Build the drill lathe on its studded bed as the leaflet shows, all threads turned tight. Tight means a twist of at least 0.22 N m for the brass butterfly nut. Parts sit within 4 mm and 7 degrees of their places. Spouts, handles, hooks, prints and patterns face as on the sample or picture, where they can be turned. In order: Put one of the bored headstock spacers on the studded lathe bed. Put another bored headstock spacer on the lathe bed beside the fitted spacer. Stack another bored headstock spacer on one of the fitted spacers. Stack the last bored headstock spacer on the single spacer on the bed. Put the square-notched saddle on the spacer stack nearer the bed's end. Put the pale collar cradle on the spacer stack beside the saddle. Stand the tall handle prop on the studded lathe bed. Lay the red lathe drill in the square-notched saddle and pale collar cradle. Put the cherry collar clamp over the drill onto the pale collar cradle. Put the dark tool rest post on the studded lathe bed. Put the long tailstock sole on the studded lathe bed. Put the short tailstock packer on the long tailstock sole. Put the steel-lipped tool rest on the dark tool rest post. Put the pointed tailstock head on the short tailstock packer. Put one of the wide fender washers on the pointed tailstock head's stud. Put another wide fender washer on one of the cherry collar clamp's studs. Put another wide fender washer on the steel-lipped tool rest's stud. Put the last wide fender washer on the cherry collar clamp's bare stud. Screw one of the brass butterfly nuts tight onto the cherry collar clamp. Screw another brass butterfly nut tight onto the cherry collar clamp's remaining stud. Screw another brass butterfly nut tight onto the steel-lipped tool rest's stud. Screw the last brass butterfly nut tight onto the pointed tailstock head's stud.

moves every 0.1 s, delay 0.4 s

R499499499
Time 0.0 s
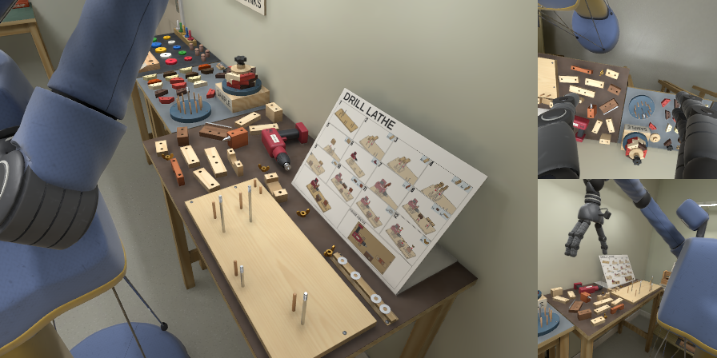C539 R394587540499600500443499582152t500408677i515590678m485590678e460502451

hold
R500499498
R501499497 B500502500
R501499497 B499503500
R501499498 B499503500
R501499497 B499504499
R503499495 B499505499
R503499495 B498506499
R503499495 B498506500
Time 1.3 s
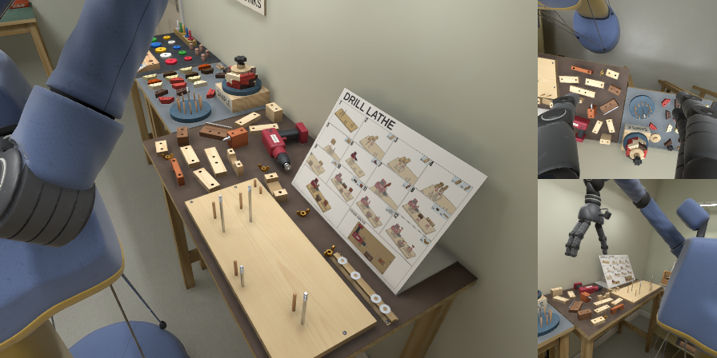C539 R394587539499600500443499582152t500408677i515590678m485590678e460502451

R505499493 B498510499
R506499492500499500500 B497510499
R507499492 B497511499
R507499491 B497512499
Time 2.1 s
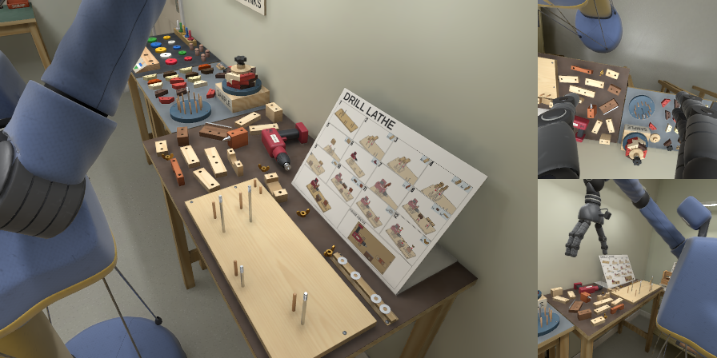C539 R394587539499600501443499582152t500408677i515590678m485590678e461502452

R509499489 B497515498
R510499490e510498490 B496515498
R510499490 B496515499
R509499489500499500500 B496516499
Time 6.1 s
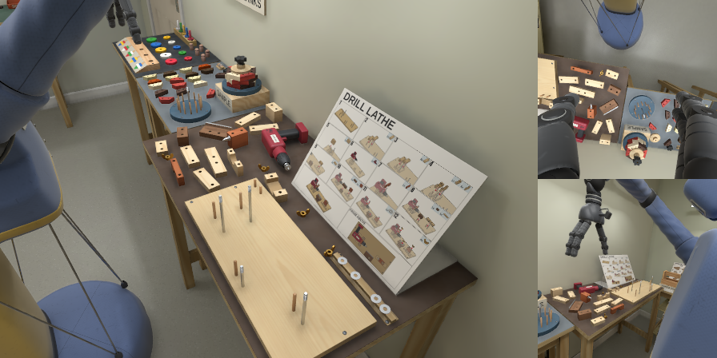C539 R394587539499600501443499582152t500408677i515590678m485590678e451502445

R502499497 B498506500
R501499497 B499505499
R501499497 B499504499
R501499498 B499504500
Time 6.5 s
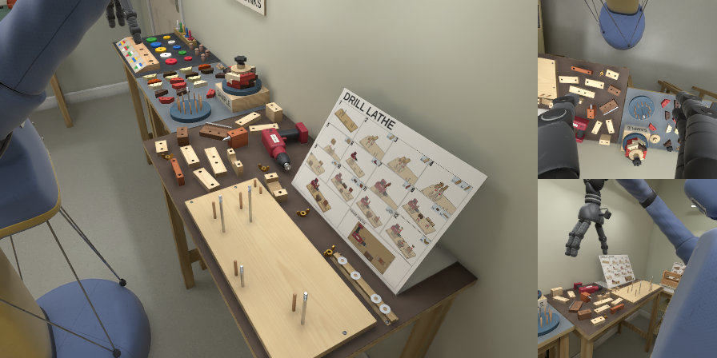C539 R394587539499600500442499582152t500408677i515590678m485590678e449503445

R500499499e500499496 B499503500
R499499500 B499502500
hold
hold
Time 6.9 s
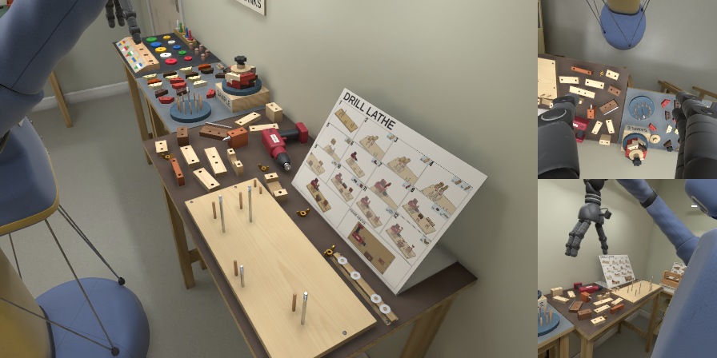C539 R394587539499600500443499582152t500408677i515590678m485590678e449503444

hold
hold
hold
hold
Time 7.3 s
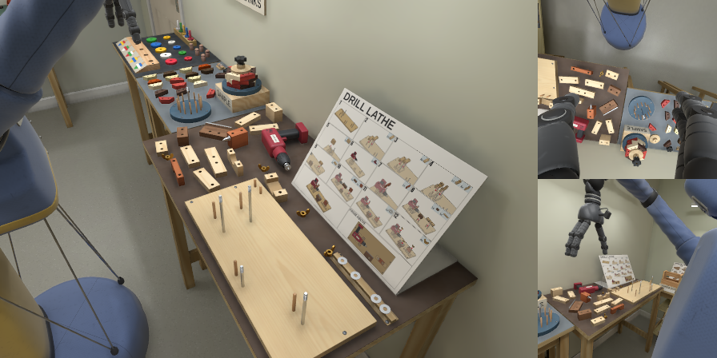C539 R393587540499600500442499582152t500408677i515590678m485590678e448502444

Re503499500
hold
R498500500e506498502
Re506498502
Re506496502
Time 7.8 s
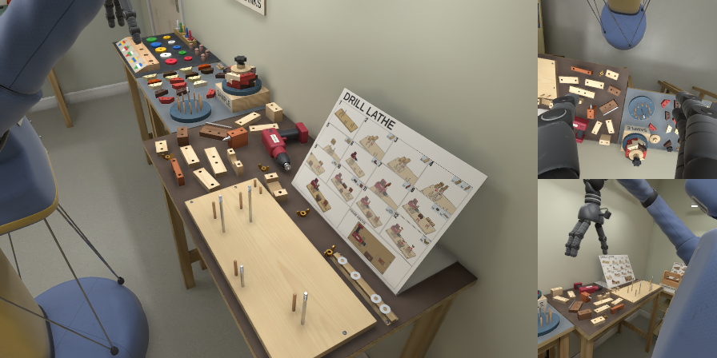C539 R394587540499600500442499582152t500408677i515590678m485590678e448502444

Re507497502
Re507496503
Re507496503
Re507495503
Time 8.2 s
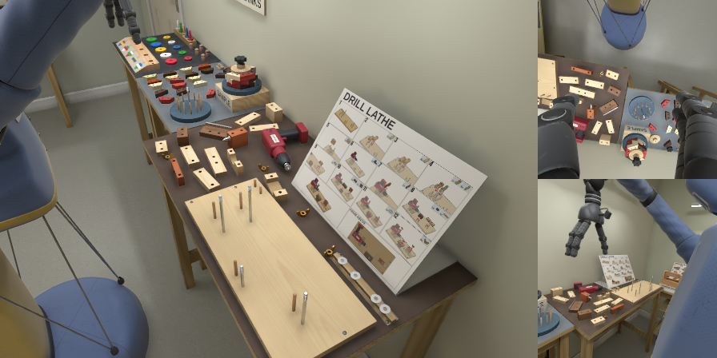C539 R394587540499600500443499582152t500408677i515590678m485590678e449500445

Re508494503
Re509494504
Re509494504
Re509493504
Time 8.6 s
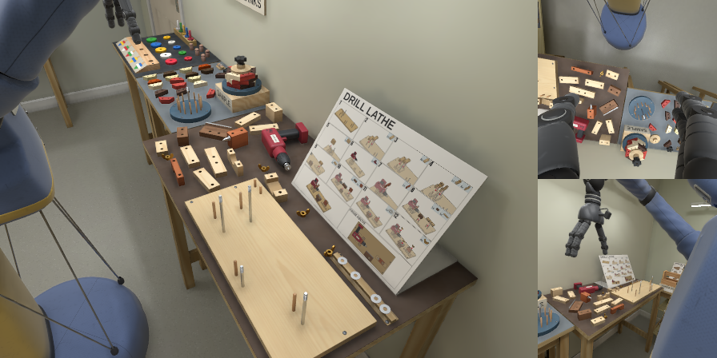C539 R394587540499600500442499582152t500408677i515590678m485590678e451498446

Re509493504
Re509493504
Re508493504
Re508493504
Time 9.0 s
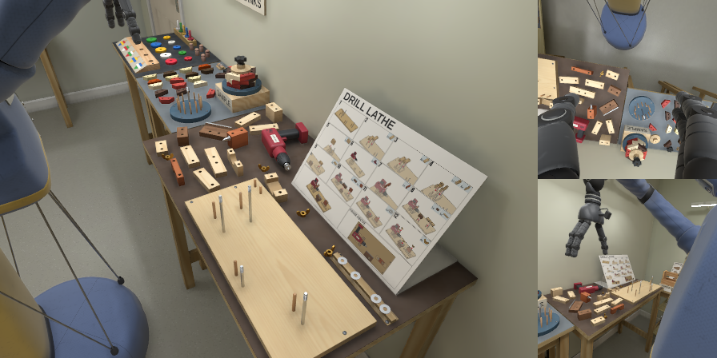C539 R394587540499600500443499582152t500408677i515590678m485590678e454494449

Re508493505
Re508493505
Re508493505
Re508493505
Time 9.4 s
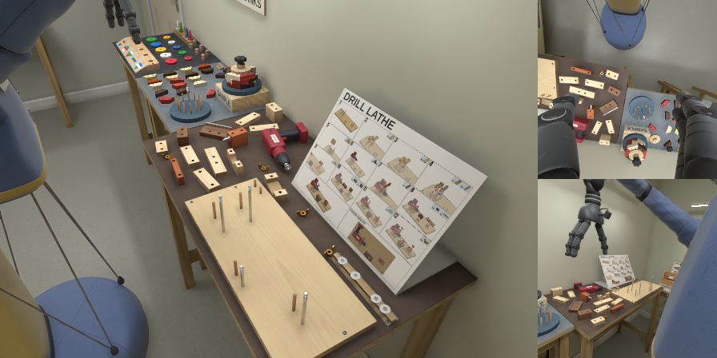C539 R394587540499600500443499582152t500408677i515590678m485590678e457491451

Re508492505
Re508493505
Re507493505
Re507493504
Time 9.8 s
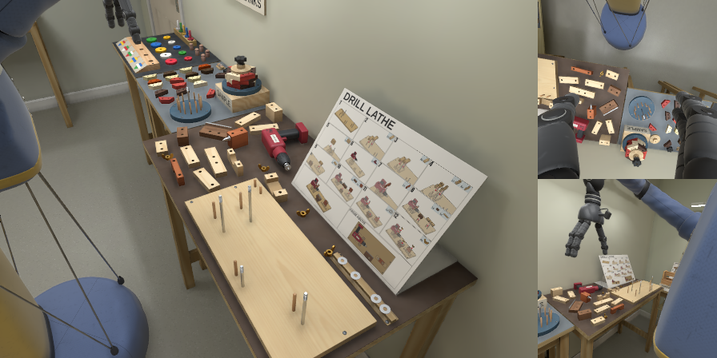C539 R394588540499600500443499582152t500408677i515590678m485590678e459487454

Re507493505
Re507493505
Re507493505
R498499500e507494505
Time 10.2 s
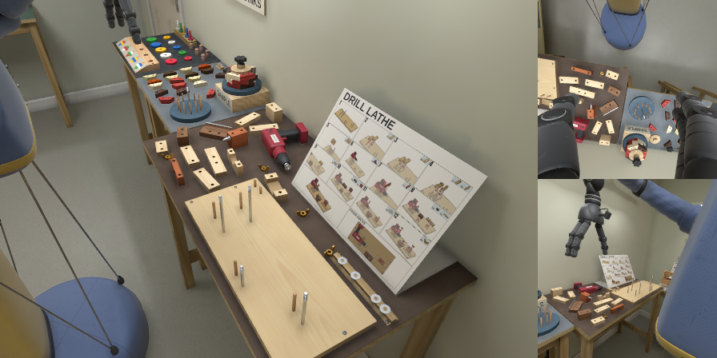C539 R394588540499600500443499582152t500408677i515590678m485590678e462483457

Re506493504
Re506494504
Re506494504
Re506494504
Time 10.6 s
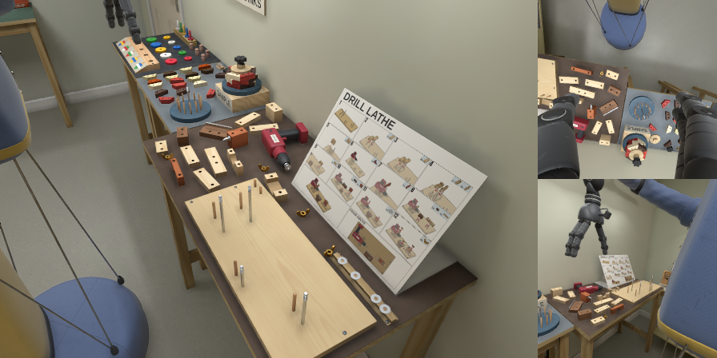C539 R394588540499600500443499582152t500408677i515590678m485590678e464479460

Re506494504
Re506495504
R498498500e505494504
R498498500e505494504
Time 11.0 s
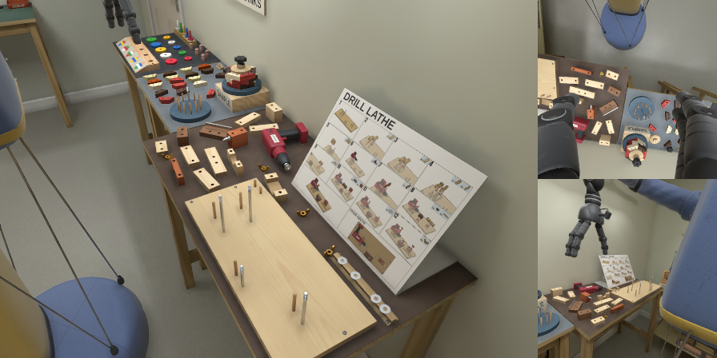C539 R394588540499600500443499582152t500408677i515590678m485590678e465476462

Re505494504
Re505495504
Re504496503
Re504497502
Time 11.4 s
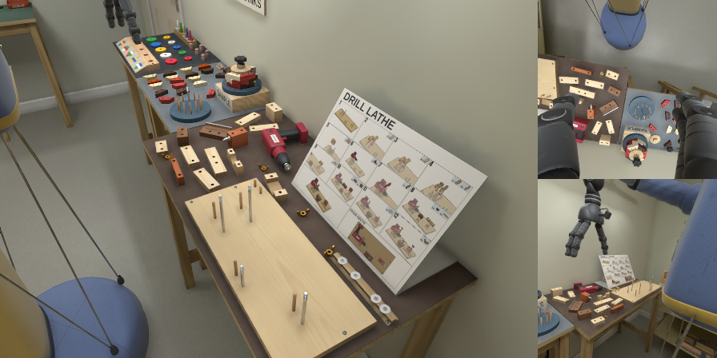C539 R394587540499600500443499582152t500408677i515590678m485590678e467473465

Re504497501
Re503497500
R498498500e503498500
Re503499500
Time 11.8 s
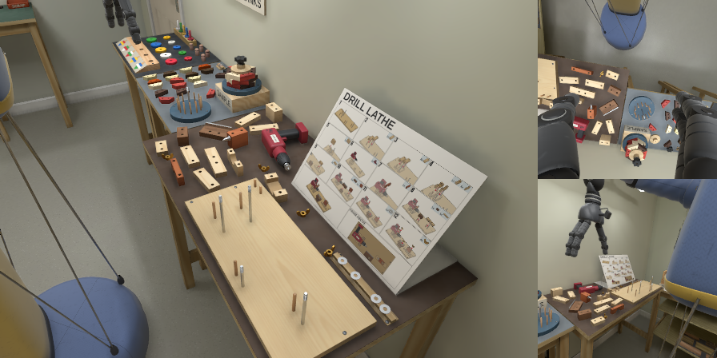C539 R394588540499600500443499582152t500408677i515590678m485590678e468471467

hold
Re503500499
hold
hold
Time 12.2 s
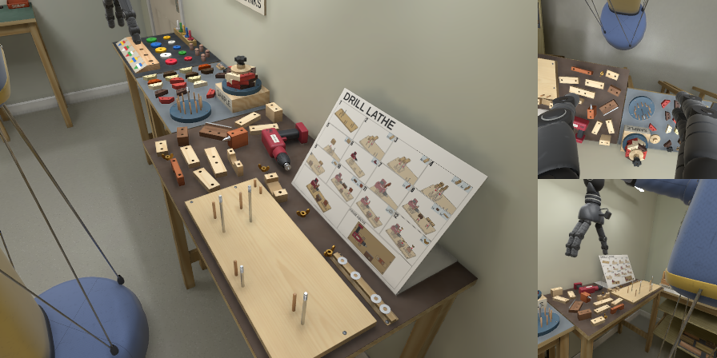C539 R394587540499600500443499582152t500408677i515590678m485590678e468469468

hold
hold
R498496501e500493497
R498493501t500501500e497484496
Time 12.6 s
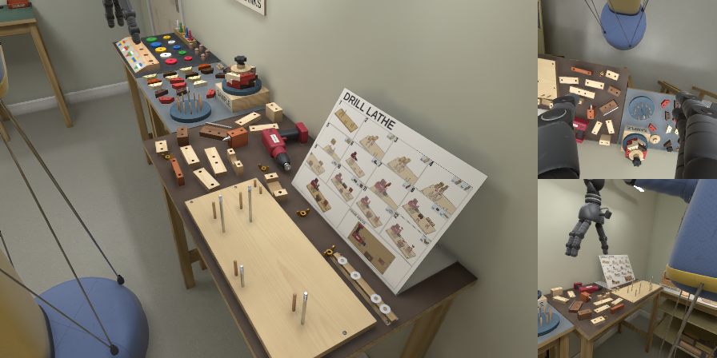C539 R394588540499600500443499582152t500408677i515590678m485590678e468469469

R499488501t500504501i500497501m500497501e492473494
R500484500t500503500i500497500m500497500e490468491
R504483502500499500500t500504501i500497501m500497501e494475489
R509486504t500510504i500492503m500492503e500487488
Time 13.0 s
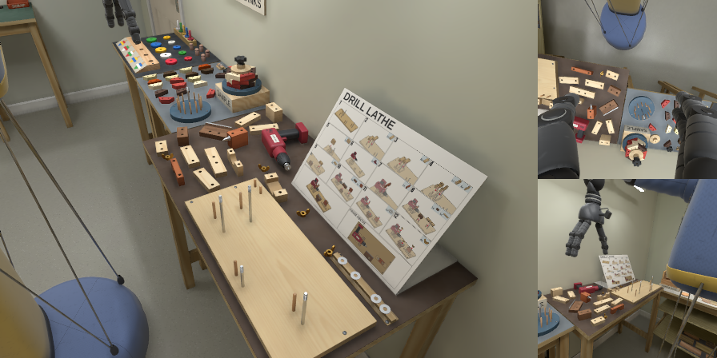C539 R394586540499600500443499582152t500408677i515590678m485590678e467465469

R516492507500499500500t500503499i500497499m500497499
R520496508500498500500
R521498509t500498497
R520499508500498500500t500501499i500498499m500498499
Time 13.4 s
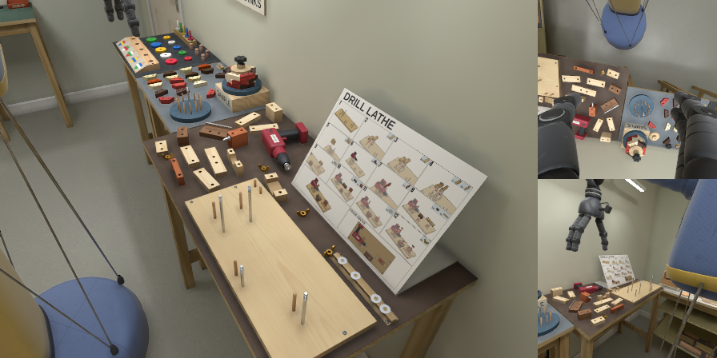C539 R395581540499600500442499581152t500412677i515587679m485587679e464455465

R520499509t500503500i500496500m500496500
R520499509500498499500t500505500i500495500m500495500e503500493
R520498509i500495500m500495500e502499494
R520499508500498499500t500503500i500496500m500496500e503501494
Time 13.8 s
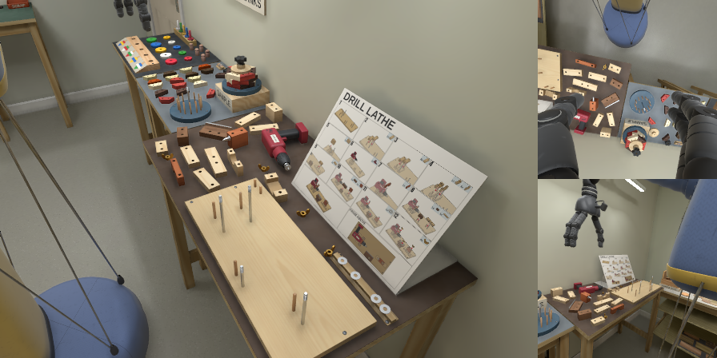C539 R404580543499600500440499580145t500416677i515583678m485583678e466456462

R521499508t500502500i500496500m500496500e504502494
R521499509500498500500t500506500i500496500m500496500e503502495
R521498509t500503500i500496500m500496500
R520499509500498499500t500506500i500496500m500496500
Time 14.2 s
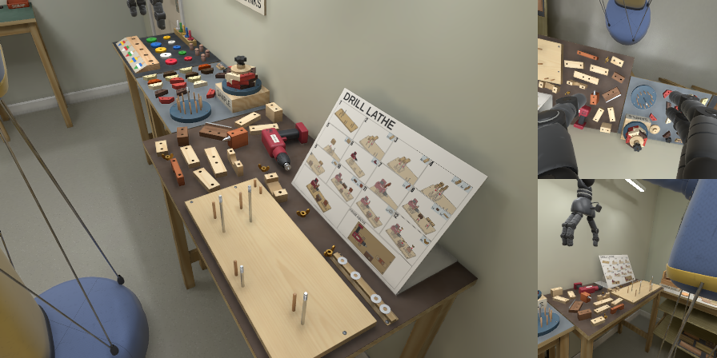C539 R413580547499600500438499579134t500421677i515577678m485577678e467455460

R520499508t500502500i500495500m500495500
R520499509500498499500t500506500i500495500m500495500
R521499509t500507500i500495500m500495500
R521499508501498500500i500495500m500495500e501501498
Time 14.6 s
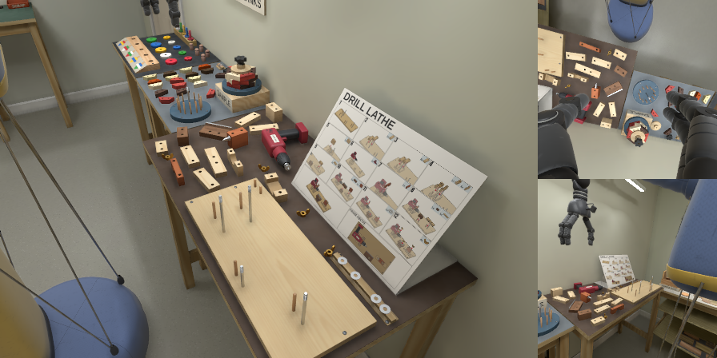C539 R424580551499600500436499577124t500426677i515572678m485572678e468456458

R521500508t500506500i500495500m500495500
R520502508500498500500i500495500m500495500
R520514508500498499500i500495500m500495500
R520526509t500504500i500495500m500495500
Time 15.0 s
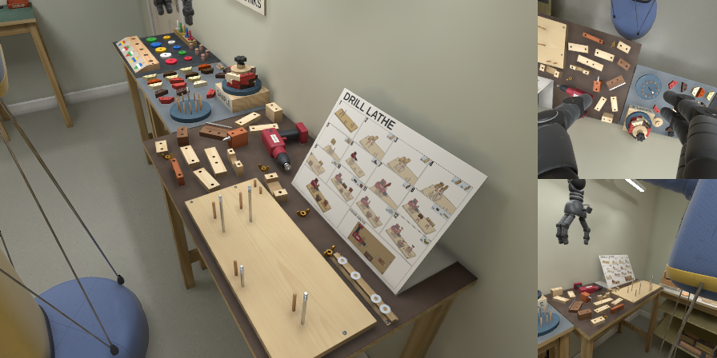C539 R434580554499600500434499575111t500433677i515567678m485567678e468456457

R521537509500499499500t500501500i500495500m500495500e507525510
R522541509500498499500t500506500i500495500m500495500e506526511
R520543508t500502500i500495500m500495500e506529512
R520542508501498499500t500506500i500495500m500495500e506530511
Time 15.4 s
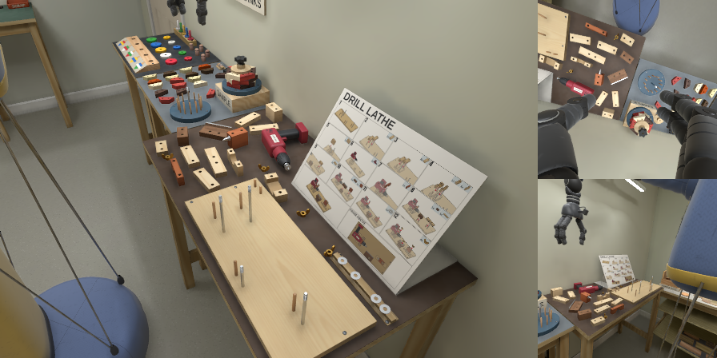C539 R442584557499600500432499573103t500436677i515562678m485562678e470461459

R520542509501498500500t500507500i500495500m500495500e505530512
R520543508501498500500i500495500m500495500
R520543508501498499500t500507500i500495500m500495500
R521543508t500504500i500495500m500495500
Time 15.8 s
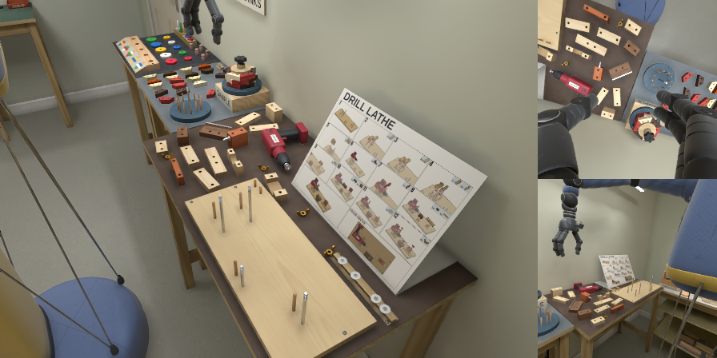C539 R451602560499600499431500572093t500441677i515556678m485556678e472471464

R521543509501498499500t500504500i500495500m500495500e501533514
R520543509t500505500i500495500m500495500e499531515
R520542509501498499500i500495500m500495500
R520542508t500505500i500495500m500495500
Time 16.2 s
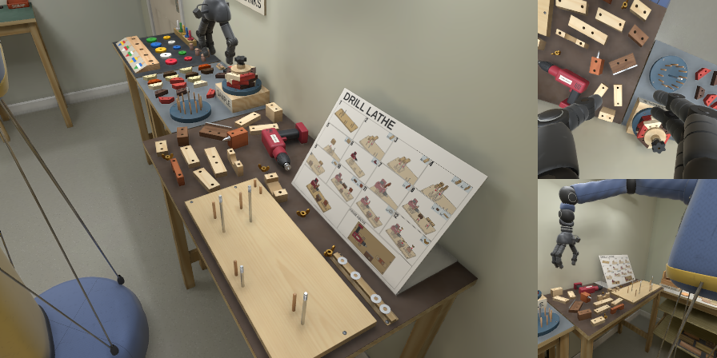C539 R461620564499600500428499570080t500448677i515550678m485550678e473484468

R520542508500498499500t500505500i500495500m500495500
R519543508t500505500i500495500m500495500
R516542507501499499500t500505500i500495500m500495500
R511542505501499499500t500504499i500497500m500497500e498545507
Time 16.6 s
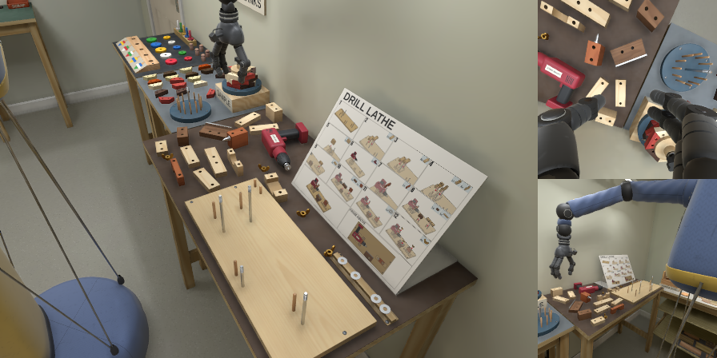C539 R470638567499600500427499568069t500453677i515545678m485545678e473497474

R506539503t500512498i500491499m500491499
R502536501t500501500i500499500m500499500
R500527501t500509499i500493499m500493499
R498520500t500498501i500500501m500500501
